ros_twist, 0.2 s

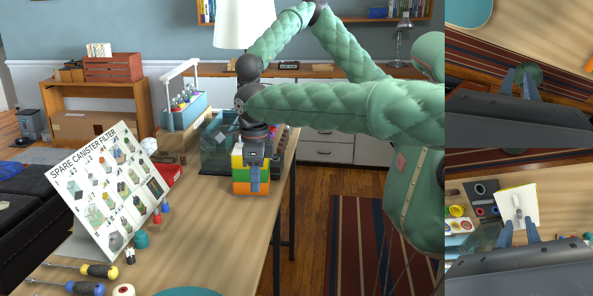R 596 -221 231, 0 -1 -100, 21 98 -1, 26. L 637 182 239, 0 0 -100, -21 -98 0, 21. Base. Camera 754 1066 717, -4 -92 -39, -100 7 -5

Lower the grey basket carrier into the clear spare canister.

right_twist: {linear: {x: 0.000, y: 0.001, z: 0.000}, angular: {x: 0.00, y: 0.00, z: 0.00}}
right_gripper: {position: 0.026}
left_twist: {linear: {x: 0.000, y: 0.015, z: -0.029}, angular: {x: 0.00, y: 0.00, z: 0.00}}
left_gripper: {position: 0.021}
cmd_vel: {linear: {x: 0.000, y: 0.000}, angular: {z: 0.00}}
